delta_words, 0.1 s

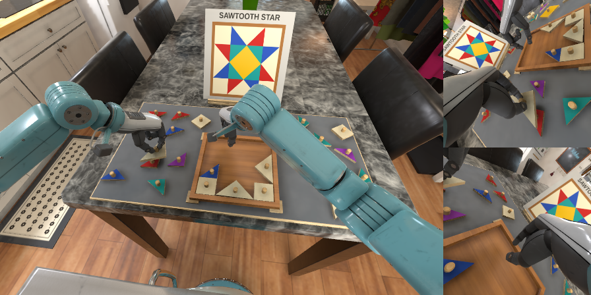R 20 435 382, 0 100 2, -26 -1 96, 10, tips 15 29 125, 16 64 126, 6 43 71. L -182 429 344, 0 100 1, -75 1 -66, 1, tips 15 -35 123, 17 -56 125, 7 -44 63. Base. Camera 1417, 0 78 62, 100 0 0

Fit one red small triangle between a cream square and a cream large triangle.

R right 25 up 1 away 48 cw 1 open 1t500500500i499500500m500500502 L right 47 near 4 ccw 7 close 1t501490497i501510496m500500500 B500500500
